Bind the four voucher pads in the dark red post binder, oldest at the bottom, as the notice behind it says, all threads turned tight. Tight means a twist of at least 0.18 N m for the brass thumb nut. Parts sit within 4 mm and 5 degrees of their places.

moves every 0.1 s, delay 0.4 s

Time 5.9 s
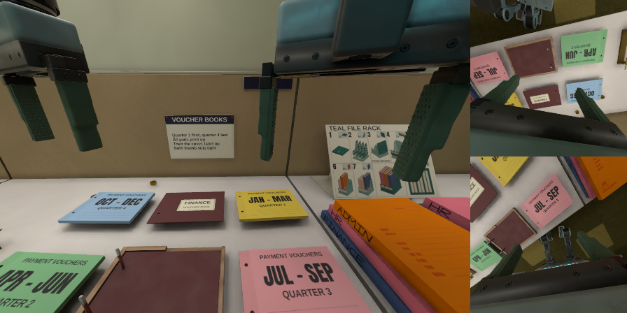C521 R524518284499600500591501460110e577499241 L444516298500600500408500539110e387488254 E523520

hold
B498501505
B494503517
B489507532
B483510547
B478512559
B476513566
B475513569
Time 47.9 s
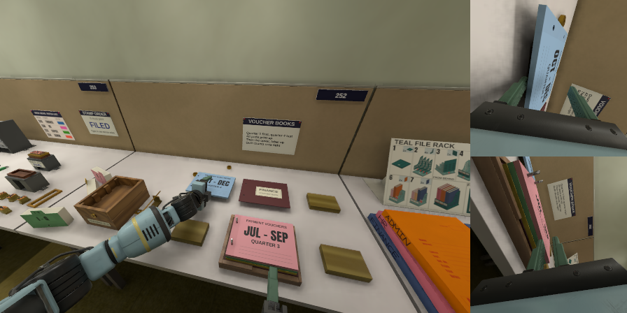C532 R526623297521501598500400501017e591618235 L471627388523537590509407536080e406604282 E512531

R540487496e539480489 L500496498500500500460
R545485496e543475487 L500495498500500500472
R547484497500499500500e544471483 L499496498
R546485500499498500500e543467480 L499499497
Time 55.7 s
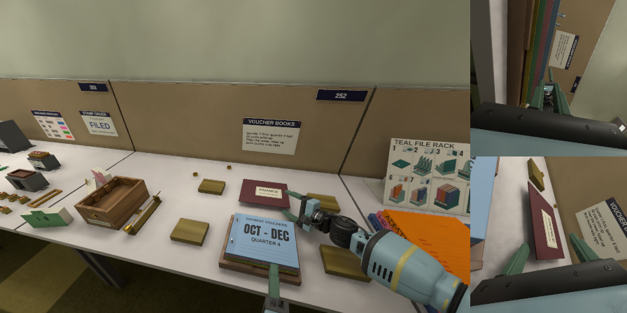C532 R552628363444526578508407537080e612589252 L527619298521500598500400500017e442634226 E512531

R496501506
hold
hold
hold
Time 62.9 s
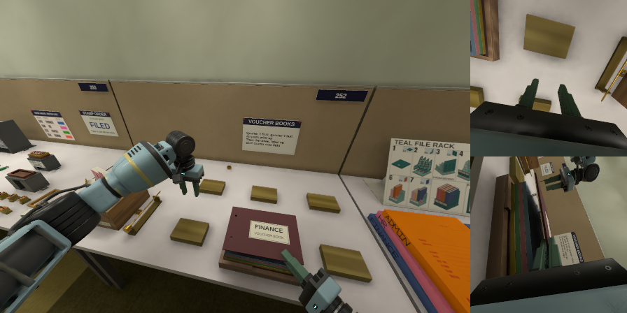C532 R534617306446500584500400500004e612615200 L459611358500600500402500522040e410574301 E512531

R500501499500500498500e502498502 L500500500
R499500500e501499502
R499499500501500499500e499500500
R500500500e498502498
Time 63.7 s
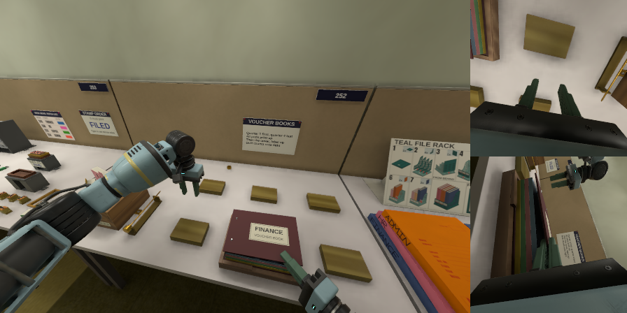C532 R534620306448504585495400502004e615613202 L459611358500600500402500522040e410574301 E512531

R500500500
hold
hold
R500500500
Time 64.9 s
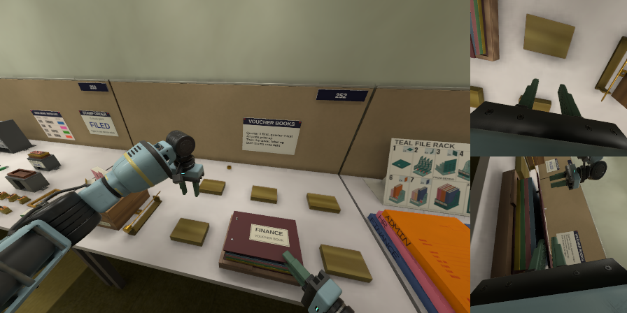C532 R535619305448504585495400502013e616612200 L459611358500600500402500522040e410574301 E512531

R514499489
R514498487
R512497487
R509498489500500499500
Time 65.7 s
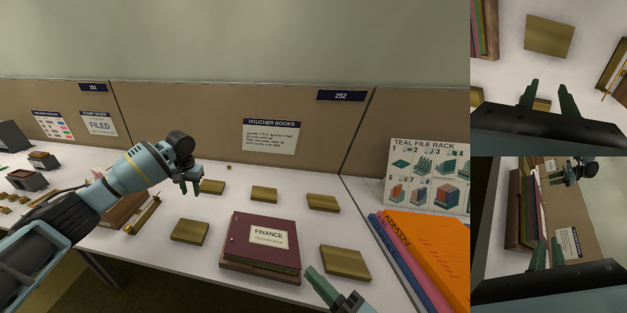C532 R548618295448504585496400502013e619608184 L459611358500600500402500522040e410574301 E512531

hold
hold
hold
hold
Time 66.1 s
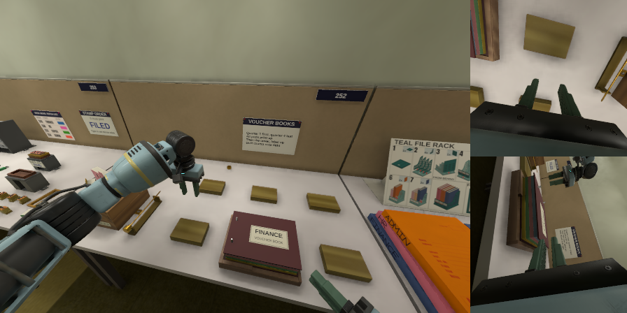C532 R549617292448504585495400502013e619606181 L459611358500600500402500522040e410574301 E512531

R501501500
hold
R500500500
hold
R500500500500500501538 L501500500500500500510
R501499502498502502500 L505500497
R503498505496505503500 L510501494e500497501
R506497510493509505500 L518502490e502495502
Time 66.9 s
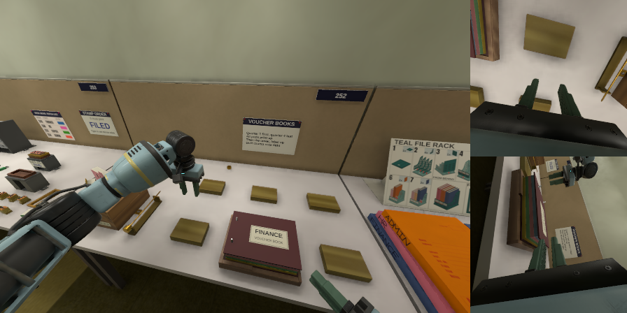C532 R549618292448504585495400502013e619606181 L459611358500600500402500522040e410574301 E512531

R509497514489513508500 L525502486e506499502
R512496517486517510500 L533502481e512503503
R513497519484519511500 L538503477e514499505
R513496519484519512500 L541503475e517499505
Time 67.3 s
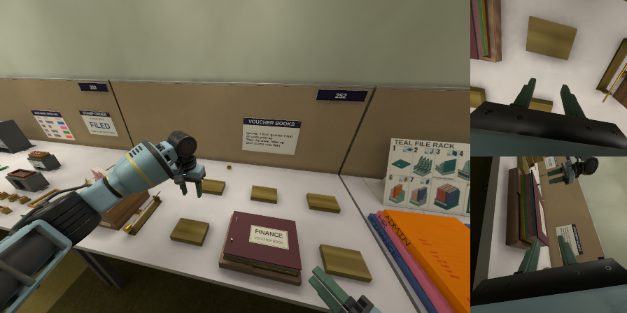C532 R550617293451505587498400505044e620606182 L461611356500600500402500522050e410574301 E512531

R513497518484519513500 L542504475e521503505
R513497517483520512500 L542504476e523500505
R513497517483520512500 L540503477e522496505
R512496517484520512500 L535502480e521497504
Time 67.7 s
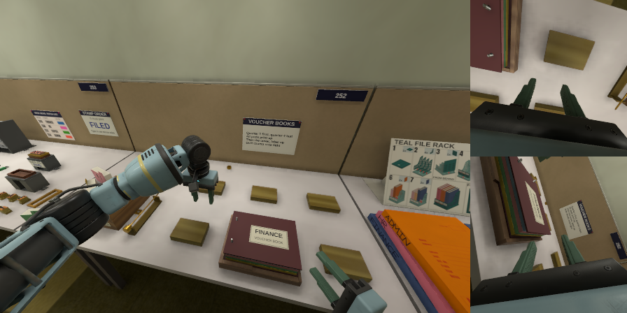C532 R555615301471518594515404523051e623604193 L474612348500600500402500522050e414573302 E512531

R512498516483520512500 L528504482
R512497516483520512500 L520501488
R512497516483520512500 L513501493
R510498516484519512500 L506501497
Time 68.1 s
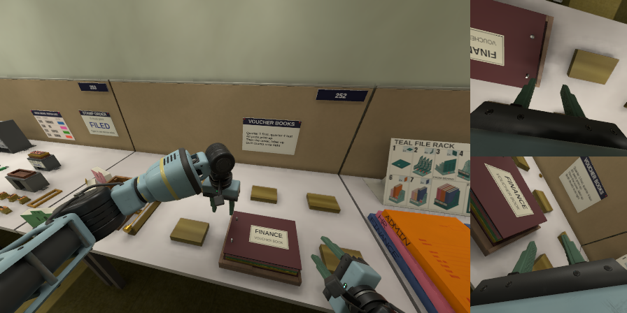C532 R560614309494538592542417537051e618610206 L493613338500600501402500522050e424573305 E512531

R508498516484520512500 L501500499
R504500518483520512500
R498503521483520512500
R491505524483520512500
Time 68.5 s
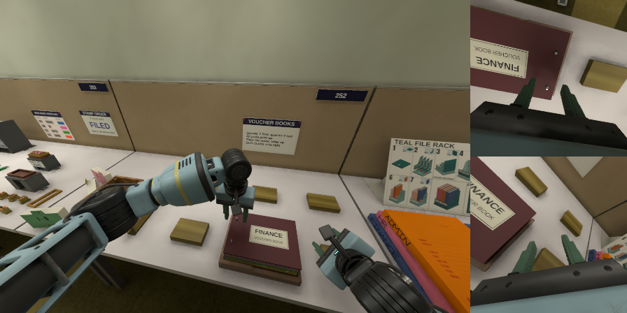C532 R565612316511561579567437539051e607614224 L502614332500600500402500522050e431573305 E512531

R485507525484520512500
R483508525484519511500
R482508526484519511500
R481507527484519512500
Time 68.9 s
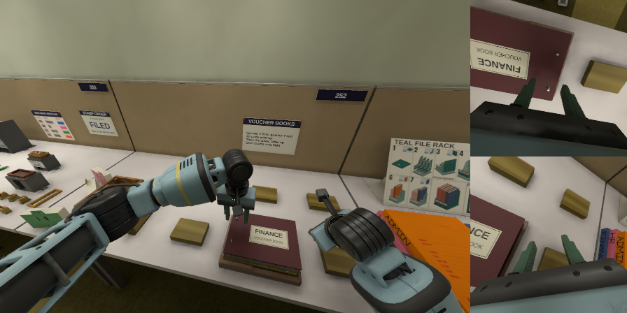C532 R567612323517578560585457531051e593613242 L502614332500600500402500522050e431573305 E512531

R482507526485519512500
R484506523487517510500
R485505521488515509500
R489504516491511507500
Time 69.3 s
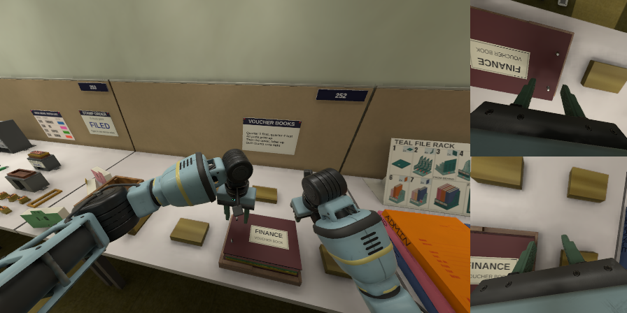C532 R560615334516593533597479512051e576605260 L502614332500600500402500522050e431573305 E512531

R493503510495507504500
R498502504498503502500
hold
R501500501
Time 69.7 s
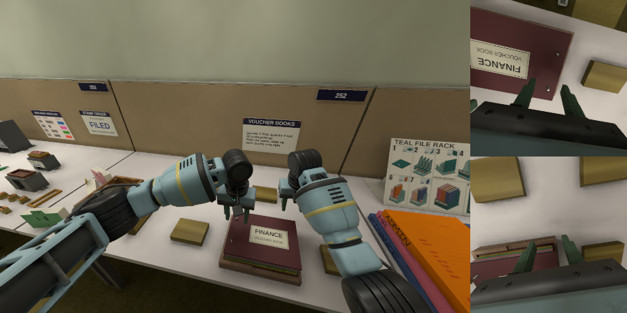C532 R553618345505600507599496487051e564590272 L502614332500600500402500522050e431573305 E512531

hold
hold
B502502500
B505505500
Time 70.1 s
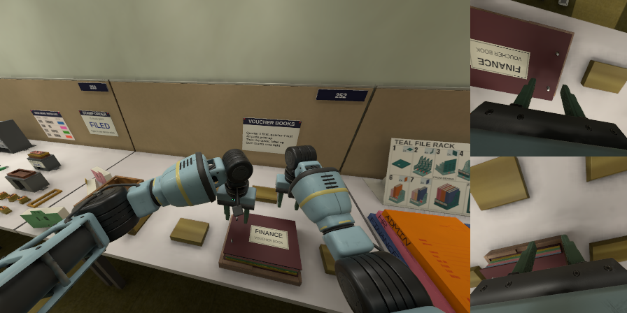C532 R550619348500600499598500478051e561584275 L502614332500600500402500522050e431573305 E512531

B510510500
B514514500
B518518500
B522521500
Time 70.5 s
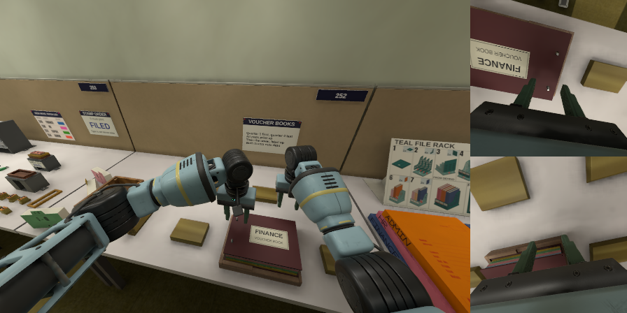C532 R550618349500600500598500479051e561584275 L502614332500600500402500522050e431574306 E512531

B526524500
B529527499
B531530499
B533533500
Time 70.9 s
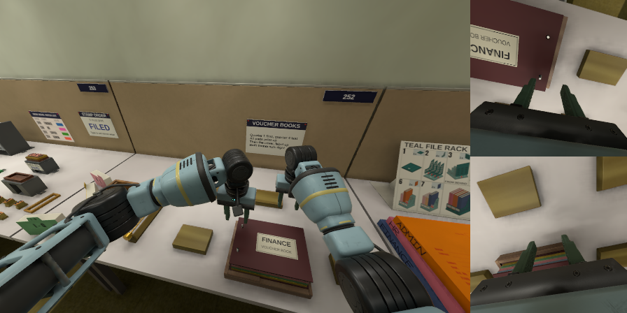C532 R550619349500600500598500479051e562584274 L502614332500600501402500522050e432573304 E512531

B535535500
B537536500
B539537499
B539537499
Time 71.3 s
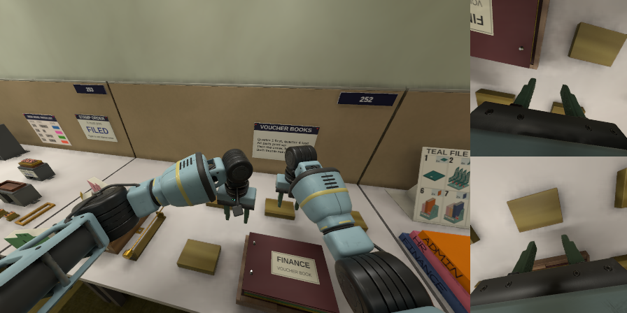C532 R550619348500600500598500479051e563584273 L502614332500600500402500522050e432573303 E512531

B539537500
B538537500
B537537500
B536535499
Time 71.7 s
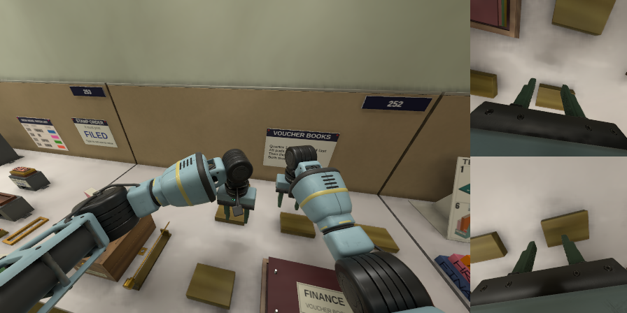C532 R550619348500600500598500479051e563584272 L502614332500600500402500522050e432573303 E512531

B535533499
B533531500
B530529500
B527527500
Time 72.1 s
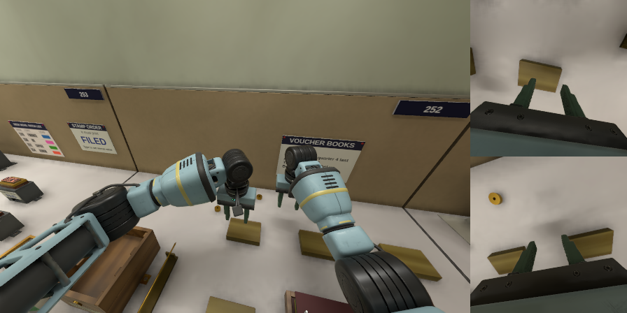C532 R550619348500600500598500479051e563584272 L502614332500600500402500522050e433573303 E512531

B523523500
B520520500
B516516499
B513512499
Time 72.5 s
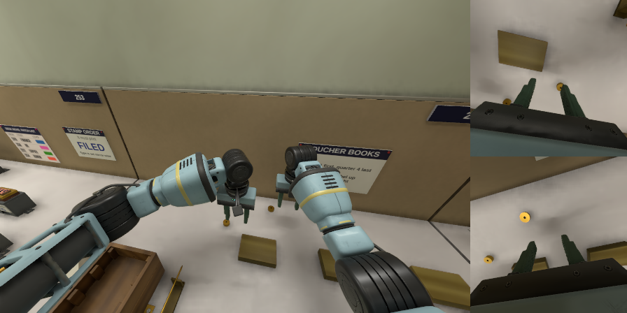C532 R550619348500600500598500479051e563584273 L502614331500600500402500522050e432573303 E512531

B508507500
B504503501
hold
hold
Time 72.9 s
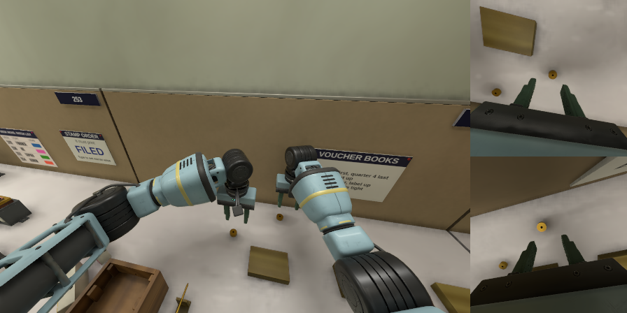C532 R550619348500600500598500479051e562584274 L503614331500600500402500522050e432573304 E512531

hold
hold
R499506501 L499505500
R499513501 L499510500
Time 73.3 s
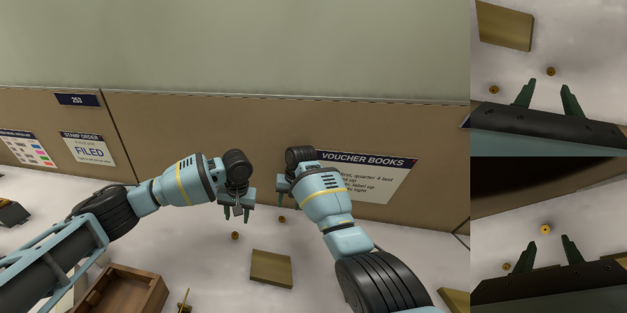C532 R550619348500600500598500479051e561584275 L502614332500600500402500522050e431573305 E512531

R498522501 L498519501
R497527502 L497526502
R497524501 L497529502
R498515501 L497527502500499500500
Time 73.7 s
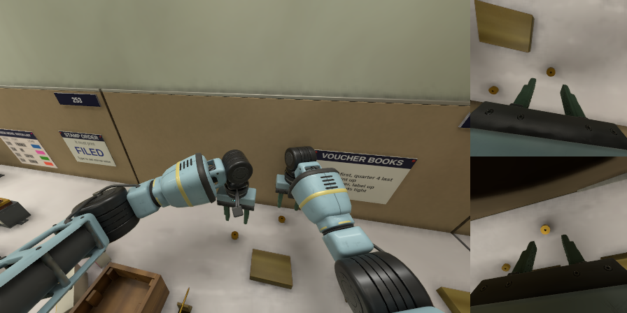C532 R550620349500600500598500479051e561584275 L502616332500600500402500522050e431574305 E512531

R500507501 L498520501
R500503501 L498513500
R500501500 L499506500
hold
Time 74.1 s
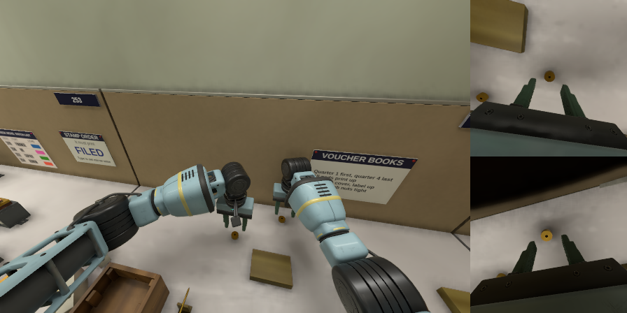C532 R549630349500600500598500479051e560586274 L501627332500600500402500522050e430579303 E512531

hold
L500500500
hold
hold
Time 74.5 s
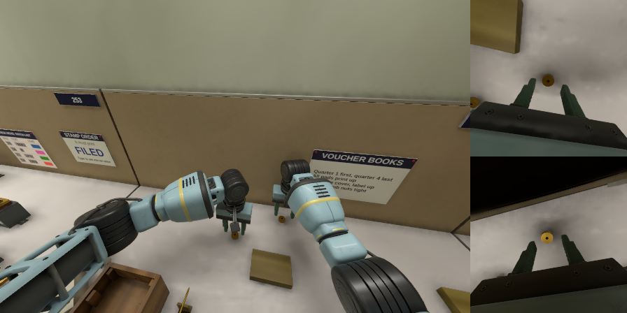C532 R549632349500600500598500479051e560587274 L501632332500600500402500521050e429582302 E512531

R500503500 L500503500
R499506501 L501506500
R498511501 L501510500
R498513501 L501513500
R499515501 L500514500
R499513501 L500513500
R499509500 L500509500
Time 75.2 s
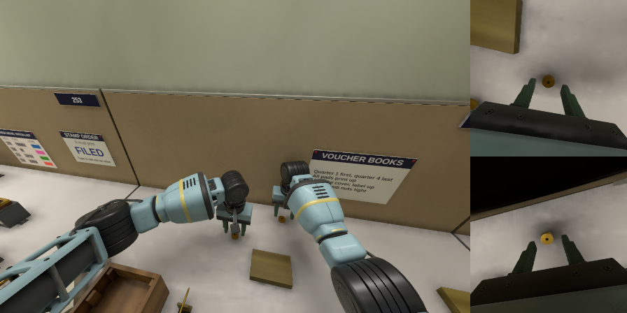C532 R548634349500600500598500479051e560587274 L501633332500600500402500521050e430582302 E512531

R500507500 L500506500
hold
hold
R500501500
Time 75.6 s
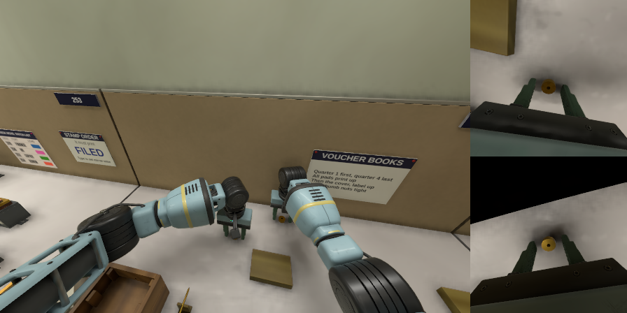C532 R548639350500600500598500479051e559587273 L501639332500600500402500521050e430585301 E512531

R500501500500500500460 L500502499500500500460
R500501500500499500460 L500502499500500500460
R500501500500499500460 L501502500499500499460
R500501500500500500470 L501502500499500499468
L501502500500500500500
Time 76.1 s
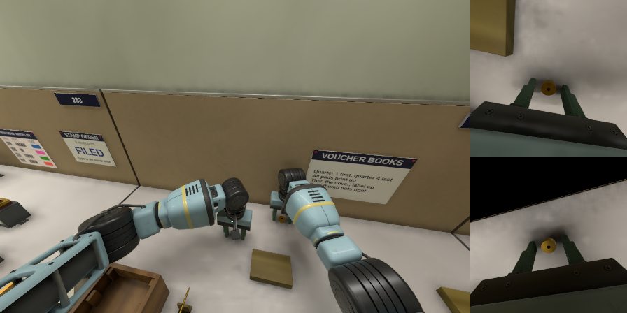C532 R548640350500600500598500479051e559587274 L501640333500600500402500521050e430585301 E512531

hold
hold
hold
hold
